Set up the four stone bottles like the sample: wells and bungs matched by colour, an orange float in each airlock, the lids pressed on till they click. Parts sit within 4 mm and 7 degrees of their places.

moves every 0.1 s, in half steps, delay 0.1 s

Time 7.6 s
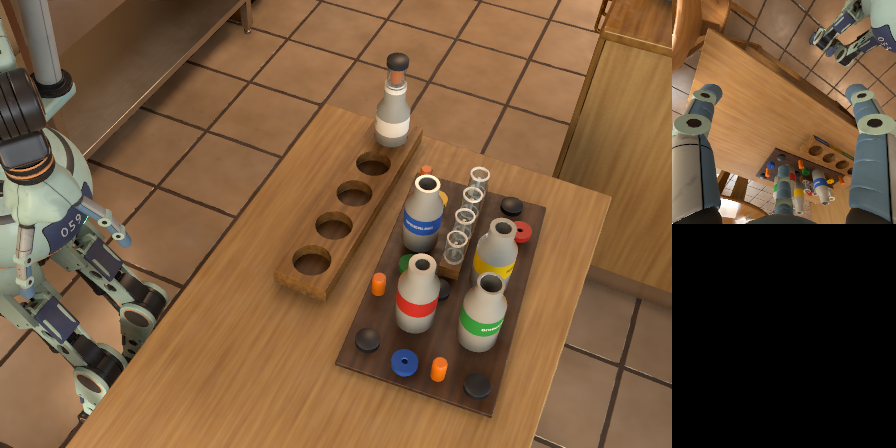C549 R405699412500600500538500593142t500418647i571541647m429541647e367614487

hold
R500492500
R502476499e498478501
R504460499499500498500e499456498
R506452498e499444498
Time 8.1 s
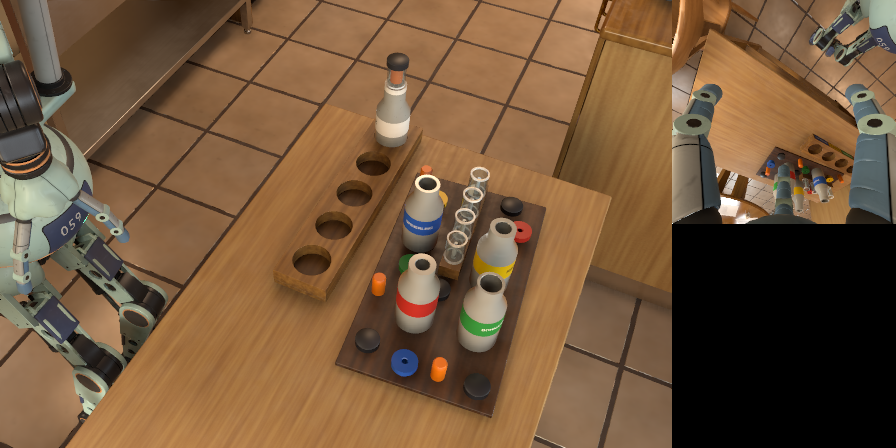C549 R405695413500600500537500593142t500418647i571541647m429541647e367612487

R504460499e499448496
R498470501e500452494
R494488502501500502500e500472494
R496502501
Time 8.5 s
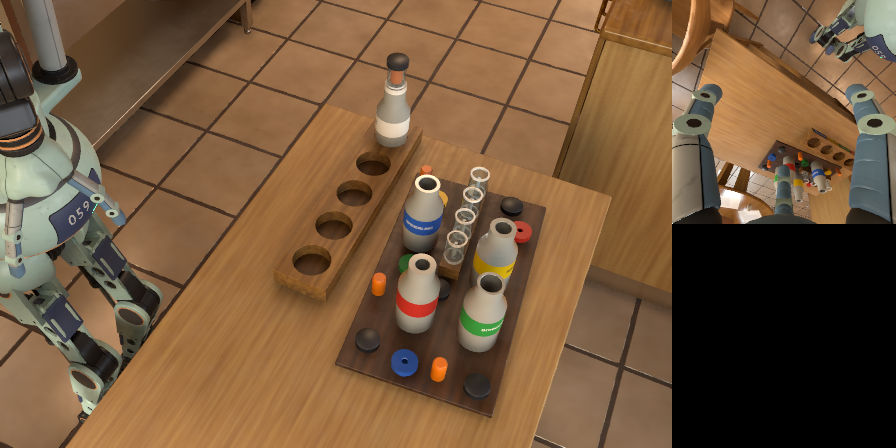C549 R406686412501600500537500593142t500418647i571541647m429541647e366601487

hold
hold
hold
hold
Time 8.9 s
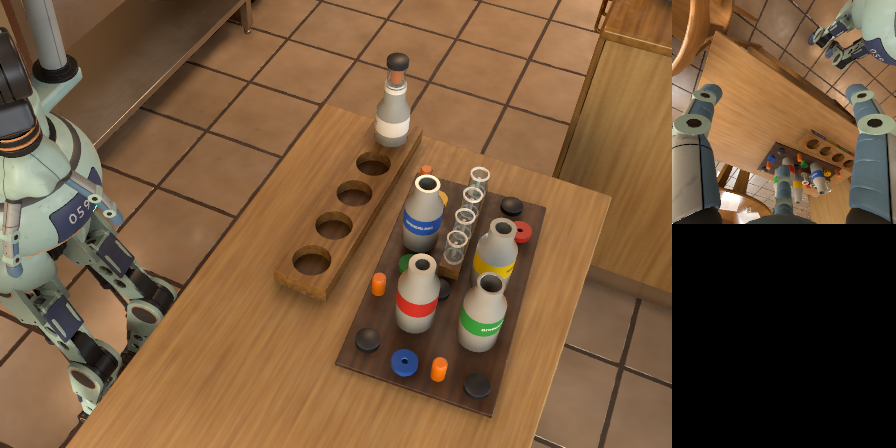C549 R405687413500600500537500593142t500418647i571541647m429541647e366600486

B504502499
B512507498
B522514496
B532520495
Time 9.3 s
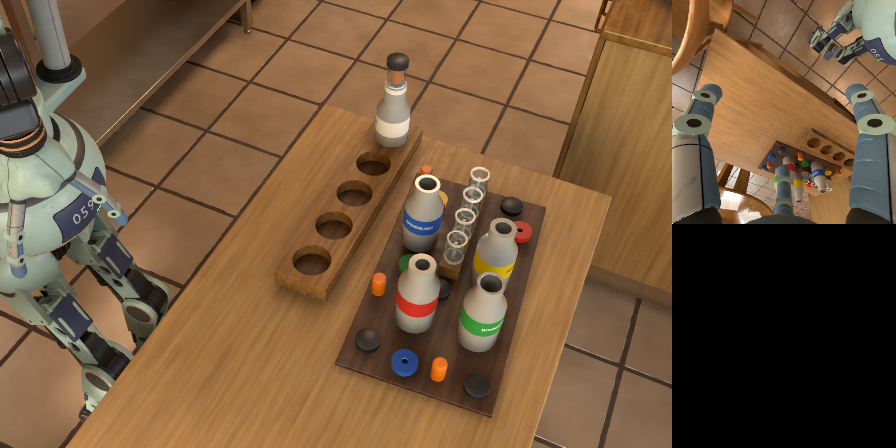C549 R408687413500600500538500593142t500418647i571541647m429541647e369600487

B540526493
B546530492
B551532491
B553533491
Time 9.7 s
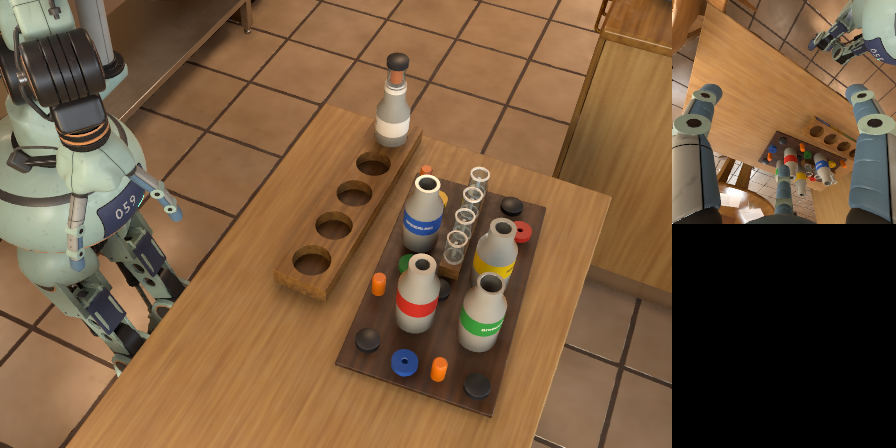C549 R428687416500600500540500592142t500418647i571541647m429541647e388600490

B554534491
B553533491
B548530492
B542526493
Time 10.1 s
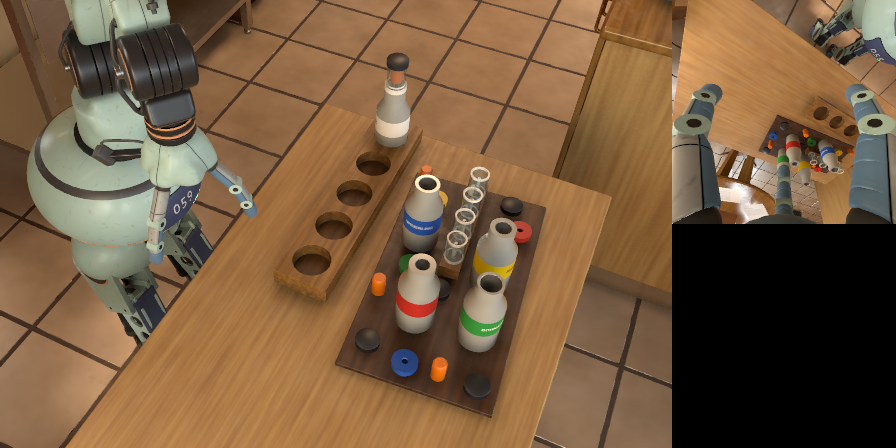C549 R453687418500600500542500591142t500418647i571541647m429541647e414600494

B534521494
B525516495
B516510497
hold
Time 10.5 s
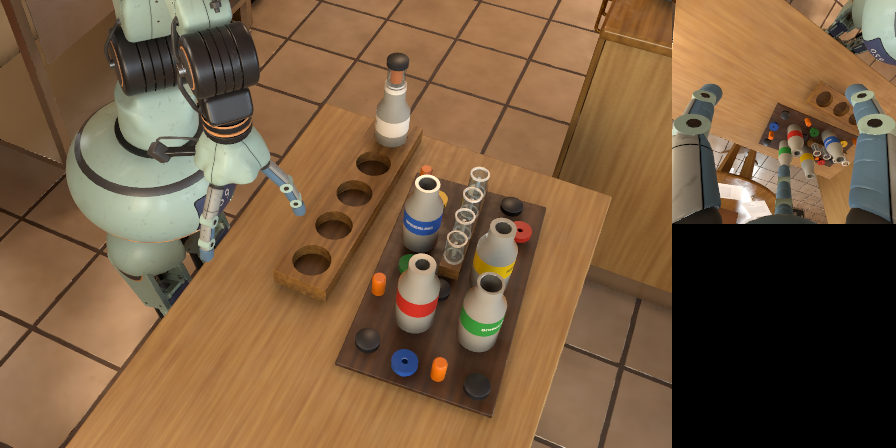C549 R468687419500600500544500590142t500418647i571541647m429541647e432600496

hold
hold
hold
hold
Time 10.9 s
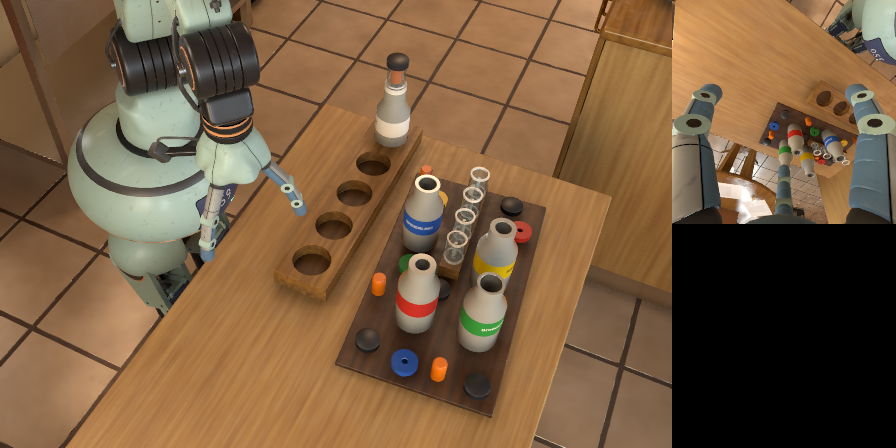C549 R467687419500600500544500590142t500418647i571541647m429541647e434600496

hold
hold
hold
hold
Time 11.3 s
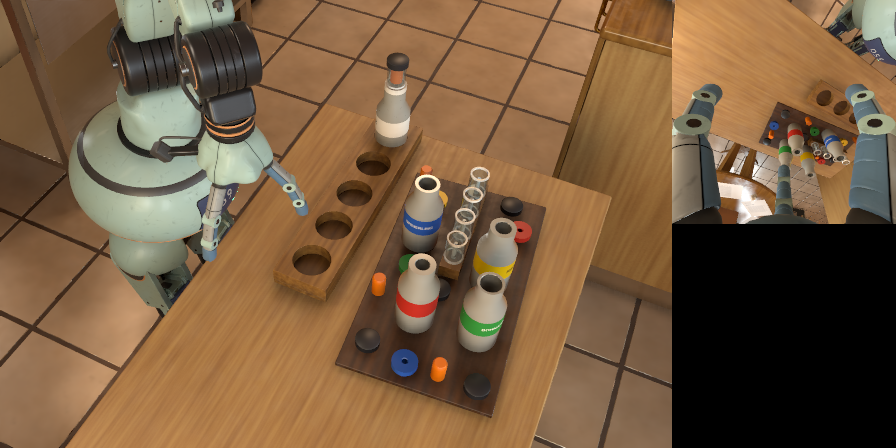C549 R468687419500600500544500590142t500418647i571541647m429541647e434600496

hold
R519512505500502500500t500507500i494497500m506497500
R542524510500506500500t500512500i490494500m510494500
R567538519500512500500t500511500i490494500m510494500
R585548524500518500500t500509499i491495499m509495499
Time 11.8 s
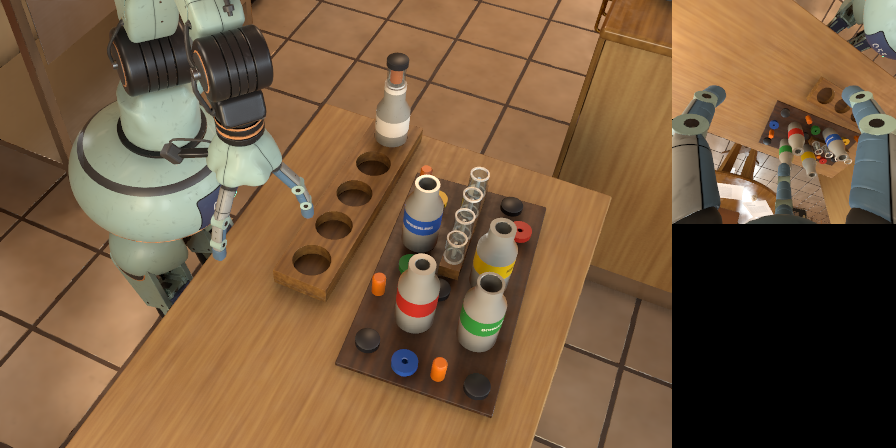C549 R472690420500600500546500589135t500424647i565538647m435538647e435600495

R595554524500522500500t500506500i491495500m509495500
R595552524499522498500t500505500i490495500m510495500
R595554524501522497500t500506500i490494500m510494500
R594554525501522497500t500507500i490494500m510494500
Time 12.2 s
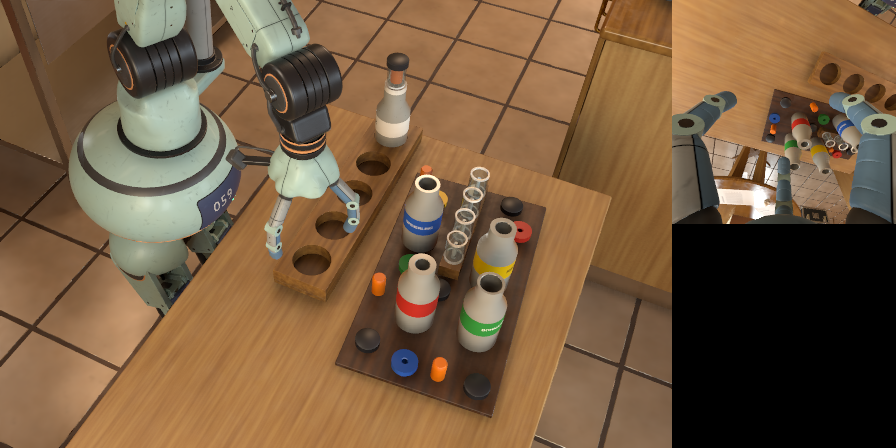C549 R492701426499600500559501581111t500434647i554531647m446531647e443603489

R594554525499522498500t500508500i490494500m510494500
R594556525499522498500t500508500i490494500m510494500
R594558525501522497500t500508500i490494500m510494500
R593558523501522497500t500508500i490494500m510494500
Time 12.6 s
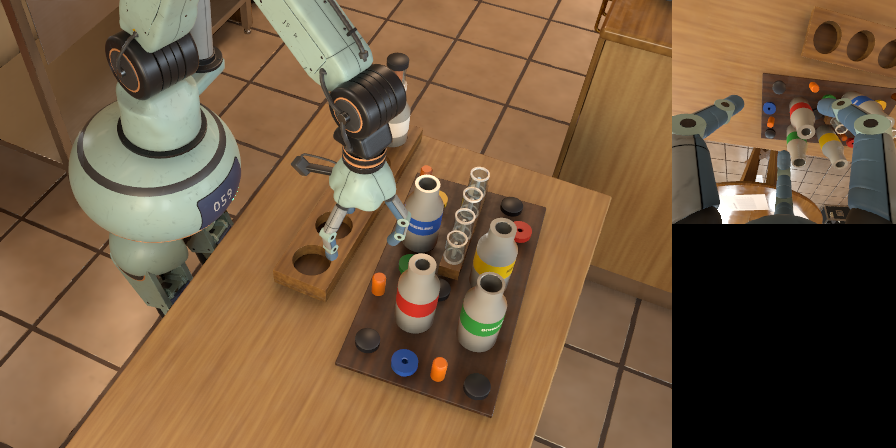C549 R512713431499600500571501570087t500443647i542525647m458525647e456609483

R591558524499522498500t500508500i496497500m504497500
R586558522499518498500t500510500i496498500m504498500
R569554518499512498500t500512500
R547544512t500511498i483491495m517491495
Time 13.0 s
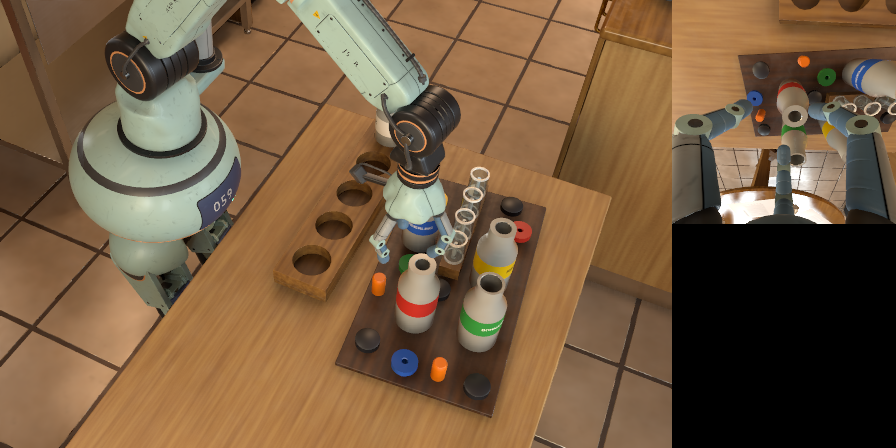C549 R531725436499600500581501558068t500453647i535520647m465520647e470618479

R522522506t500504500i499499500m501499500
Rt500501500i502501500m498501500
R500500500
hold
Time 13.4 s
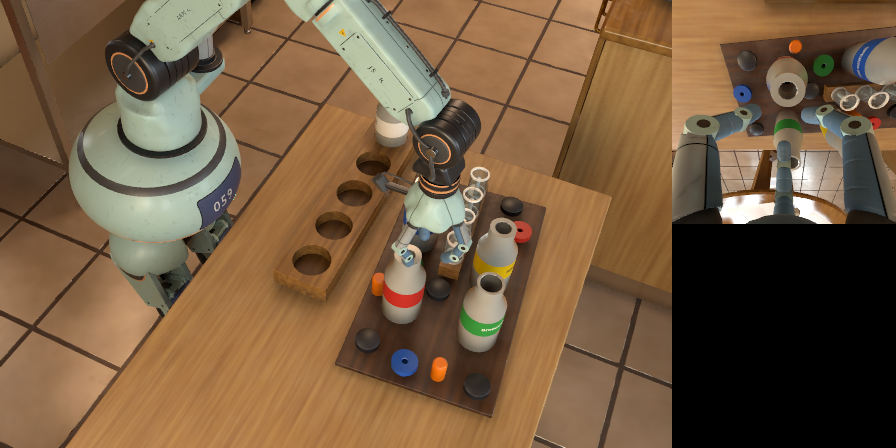C549 R538732438500600500582500557054t500462646i529517646m471517646e476622478

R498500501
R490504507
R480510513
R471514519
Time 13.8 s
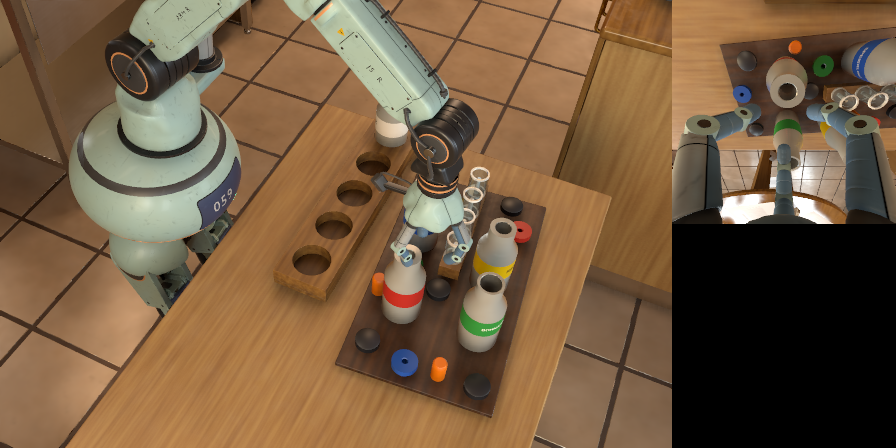C549 R537732439500600500582500557060t500462646i533519646m467519646e475622479

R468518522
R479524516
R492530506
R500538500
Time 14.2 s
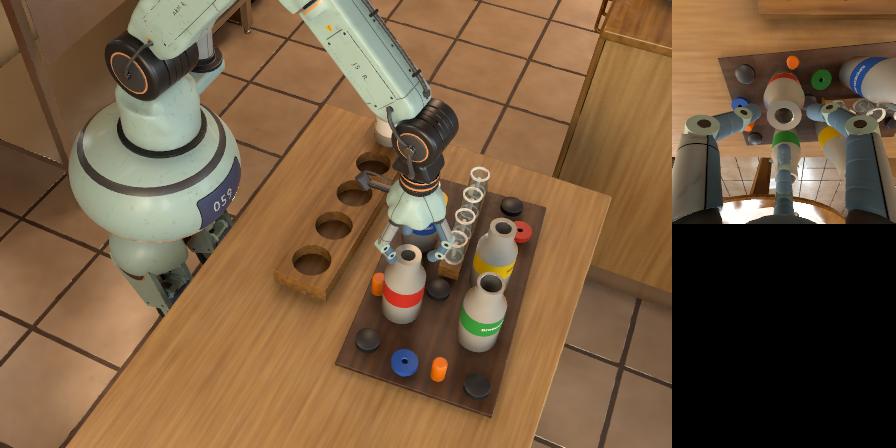C549 R531736443500600500582500557060t500462646i533519646m467519646e473620480

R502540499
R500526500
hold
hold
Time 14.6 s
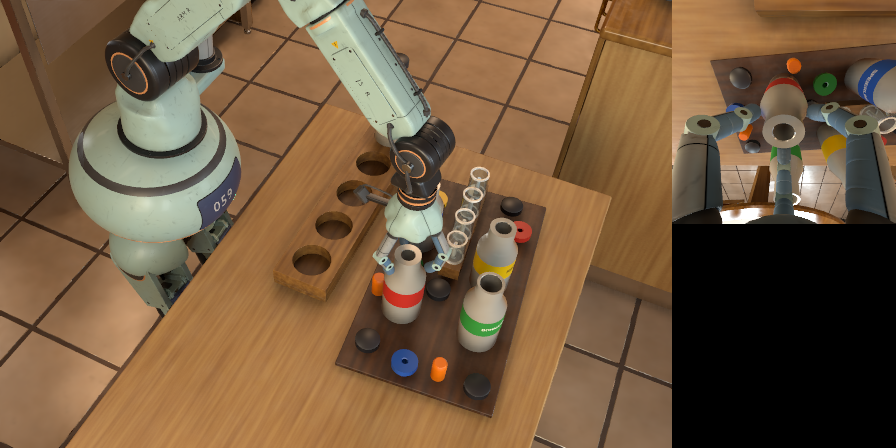C549 R531743443500600500582500557060t500462646i533519646m467519646e476623478

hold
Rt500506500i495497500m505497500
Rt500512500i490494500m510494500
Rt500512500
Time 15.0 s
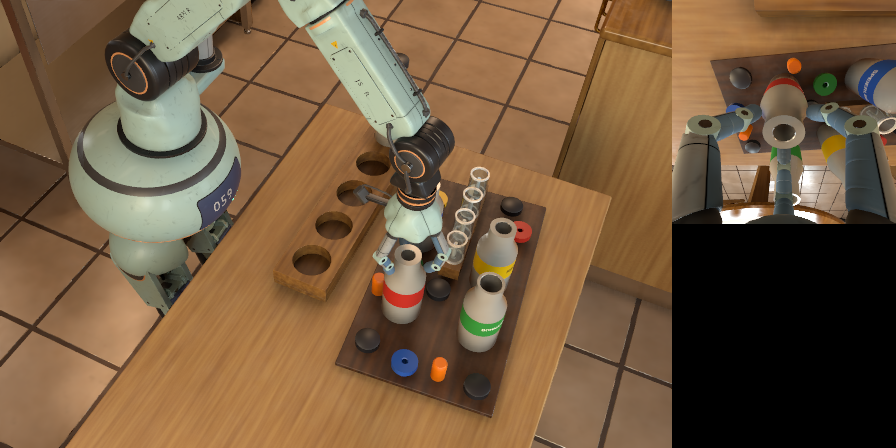C549 R531743443500600500582500557055t500465646i531518646m469518646e476623478

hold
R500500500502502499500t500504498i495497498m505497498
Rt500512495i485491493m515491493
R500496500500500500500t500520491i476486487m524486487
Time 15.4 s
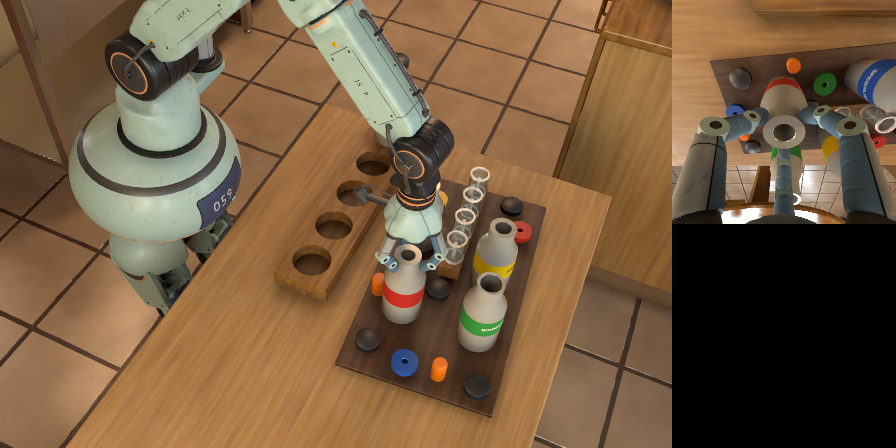C549 R531743443500600500583500556041t500471647i525514646m475514646e476623478

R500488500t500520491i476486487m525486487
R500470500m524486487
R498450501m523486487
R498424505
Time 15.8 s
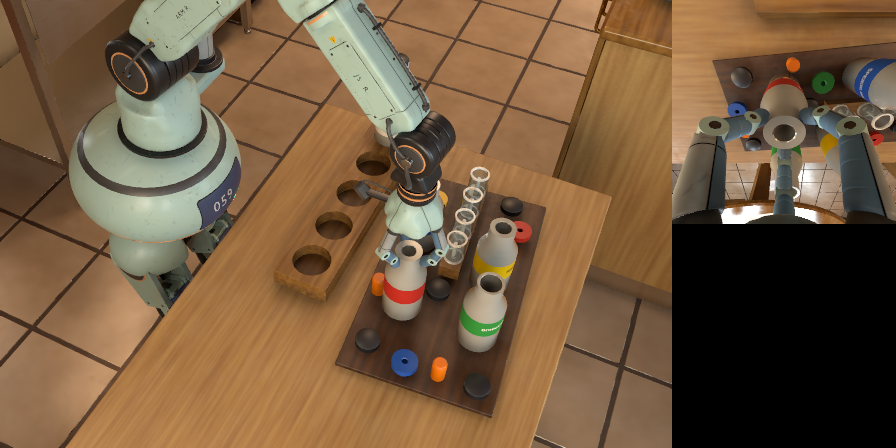C549 R531739443500600500583500556039t500473646i524514646m477514646e475622479

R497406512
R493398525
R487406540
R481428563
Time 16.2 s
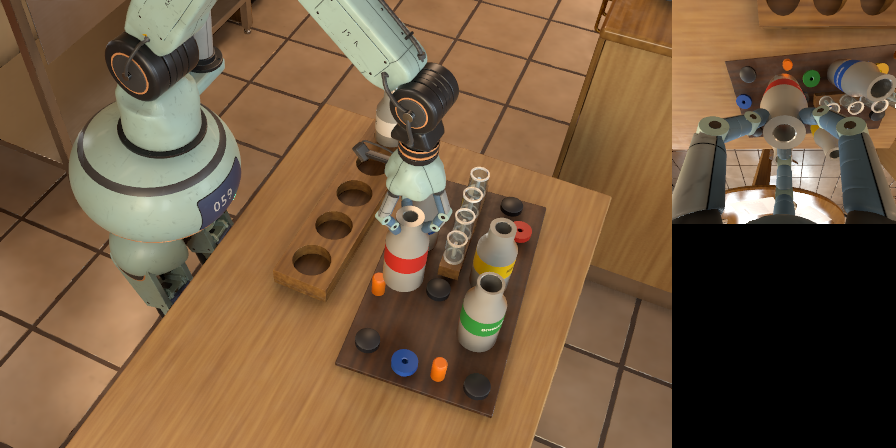C549 R530719446501600500583500556039t500473646i524514646m477514646e467614485

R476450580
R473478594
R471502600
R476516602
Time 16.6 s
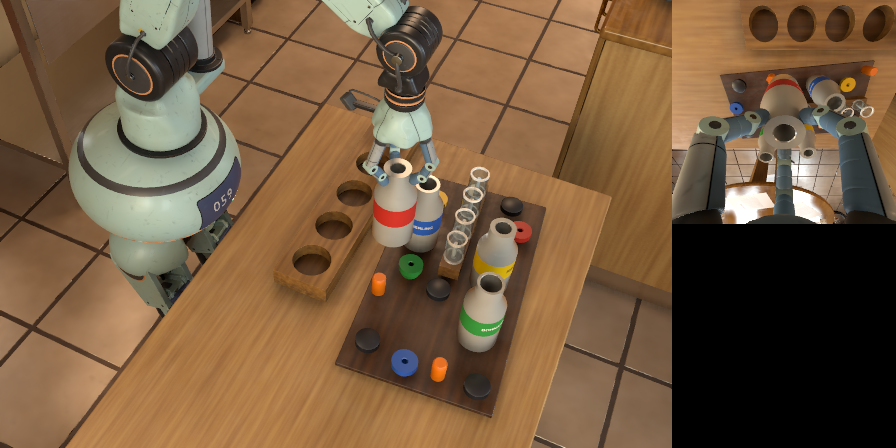C549 R525711464501600499583500556039t500473646i524514646m477514646e457606495

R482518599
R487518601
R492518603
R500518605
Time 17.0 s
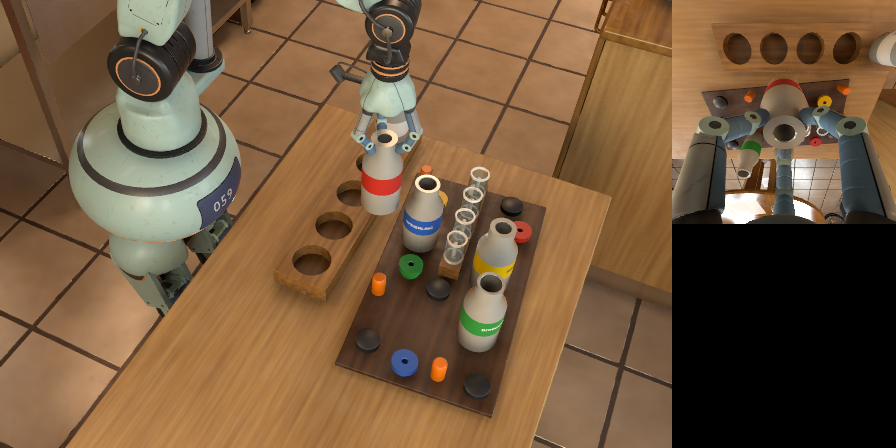C549 R521716486500600499583500556038t500473646i524514646m477514646e451603502

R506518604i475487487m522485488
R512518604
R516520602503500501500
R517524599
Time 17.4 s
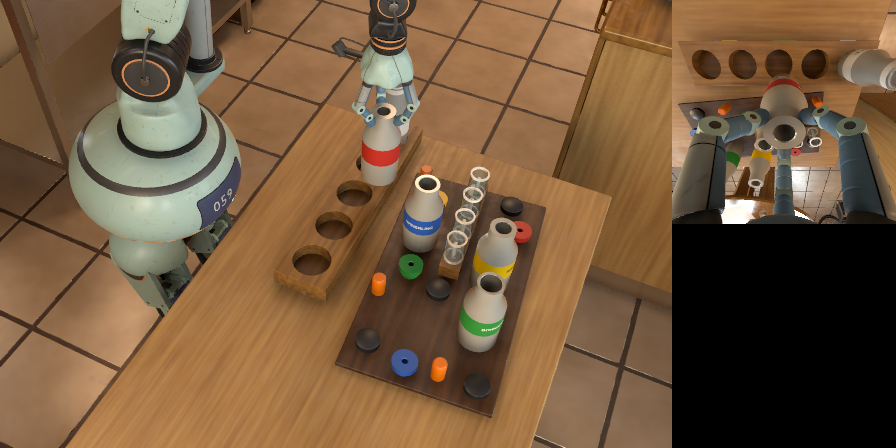C549 R523720509500600499583500556038t500473646i524514646m476514646e453603508

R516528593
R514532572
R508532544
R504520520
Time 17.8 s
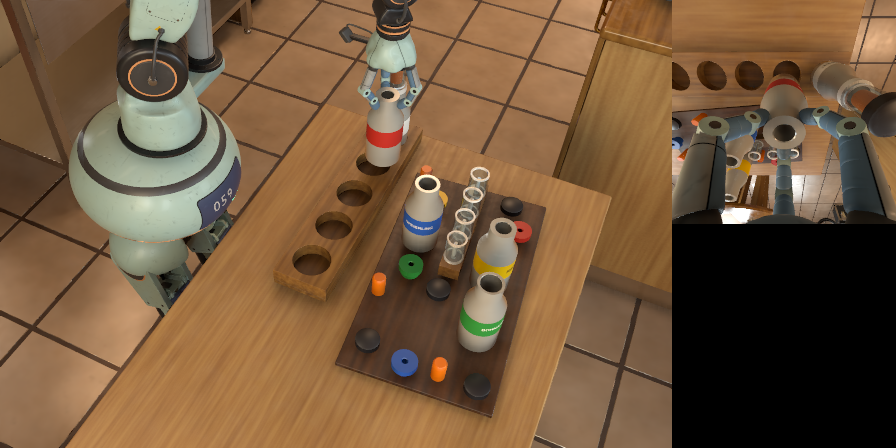C549 R526727527500600499583501556038t500473646i524514646m476514646e460606514

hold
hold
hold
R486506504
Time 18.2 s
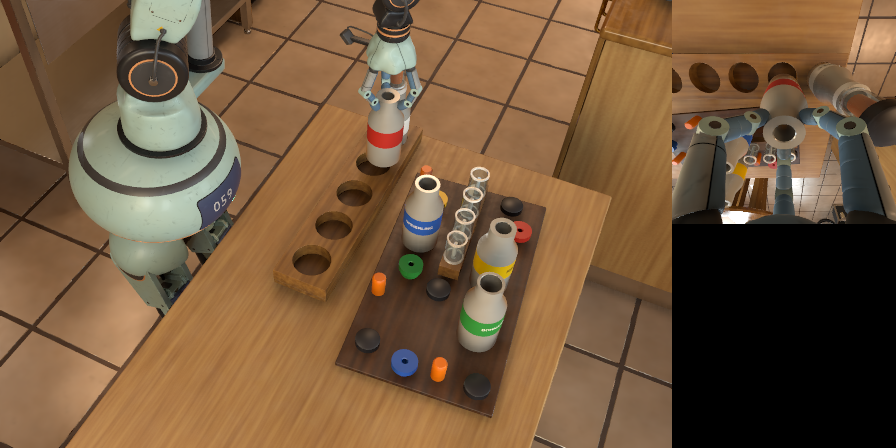C549 R526729528500600500583500556038t500473646i524514646m476514646e463607515

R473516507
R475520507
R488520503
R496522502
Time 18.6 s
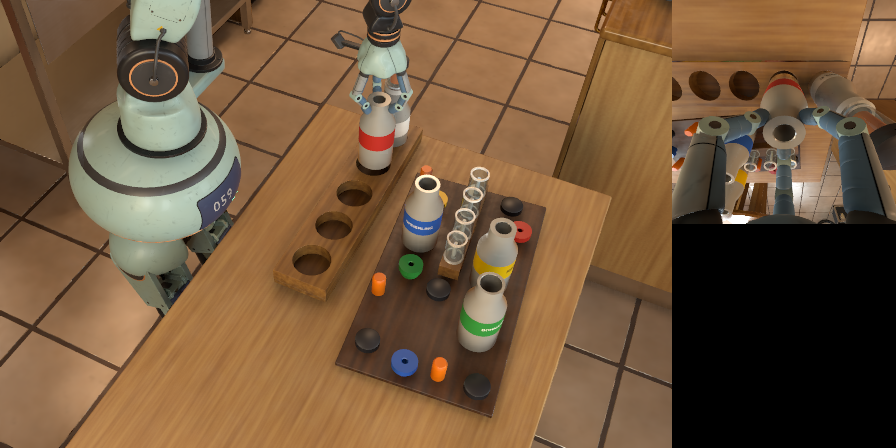C549 R521733529500600500583500556038t500473646i524514646m476514646e462607515

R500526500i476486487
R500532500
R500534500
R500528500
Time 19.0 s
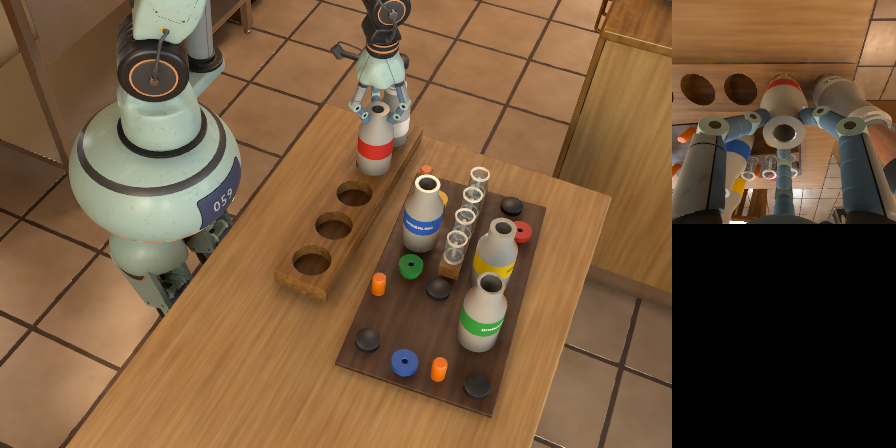C549 R521739529500600500583500556038t500473646i524514646m476514646e466609516

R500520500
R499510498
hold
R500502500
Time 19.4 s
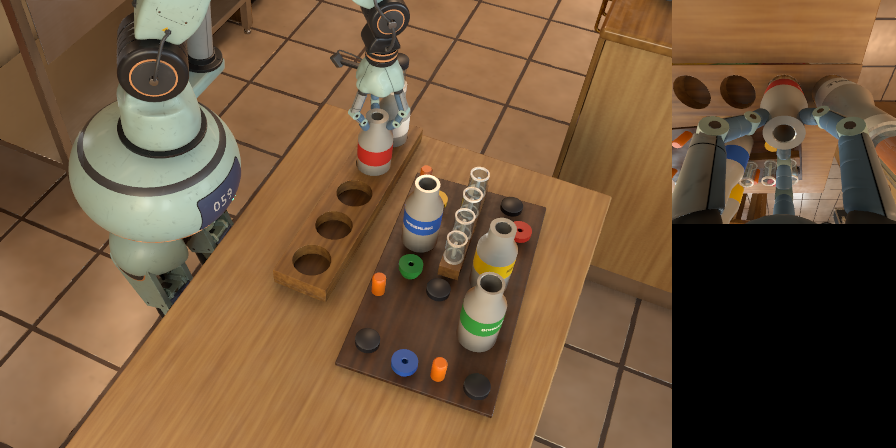C549 R521743529500600500583500556038t500473646i524514646m476514646e470611517

hold
R500504500t500514494i482489491m517488491
R500502500t500505499i494496498m506496498
R500500500t500499500i501501500m499500500
R500498500t500497500i503502500m497502500
R500494500t500495500i504503500m496502500
R500476500t500491500i507504500m492504500
R503454492
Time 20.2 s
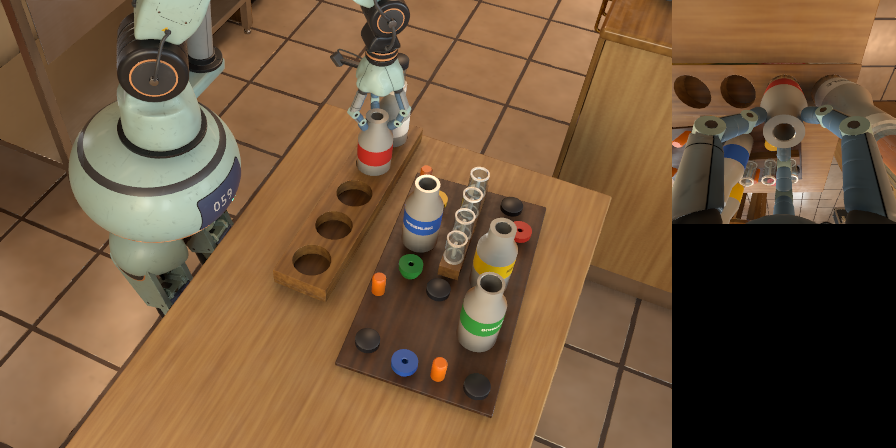C549 R521742529500600500583500556047t500468646i527516646m473516646e469611517

R514444468m495503501
R527444441i502501501
R539458418
R546474404
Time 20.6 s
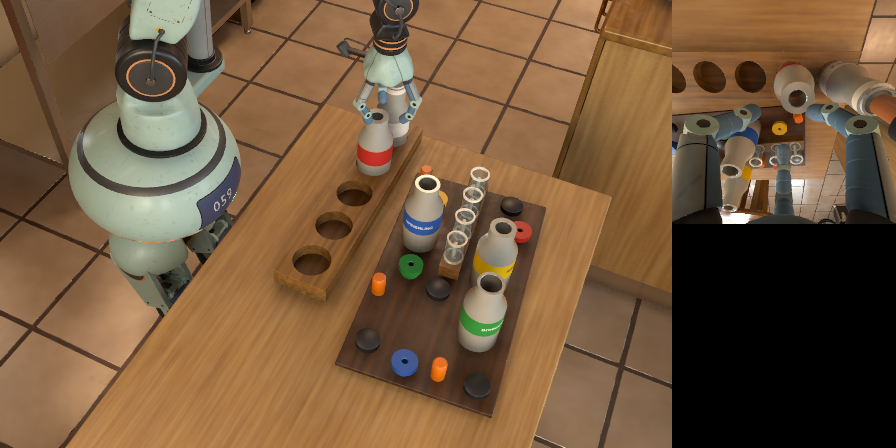C549 R525730520500600501583500556060t500462646i533519646m467519647e463607513

R548486399
R548492399
R548500399
R546506404
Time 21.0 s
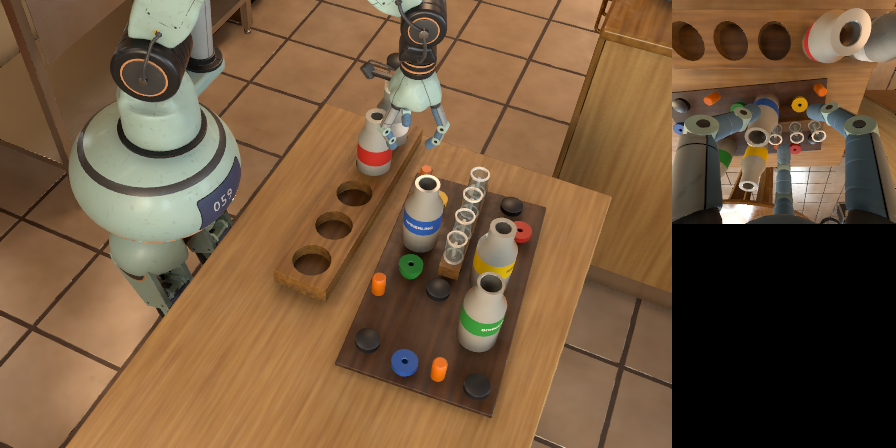C549 R536727499500600501583500556060t500462646i533519647m467519647e467610505

R537516423
R525524448
R511516476
R504506494
